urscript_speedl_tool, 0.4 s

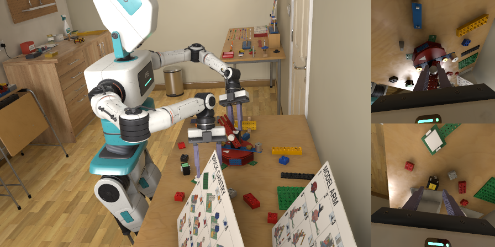R 13 684 1029, -3 96 -29, 100 3 1, 63. L 156 691 1375, -4 79 -62, 88 -26 -39, 26. Base. Camera 1607, -4 42 91, 99 10 0

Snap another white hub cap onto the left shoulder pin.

speedl(in_tool([-0.002, -0.004, 0.060, 0.04, 0.06, 0.39]), a=5) # right
rq_move(129) # right
speedl(in_tool([0.000, 0.000, 0.000, 0.00, 0.00, 0.00]), a=5) # left
rq_move(214) # left
set_base([0.000, 0.000, 0.000])
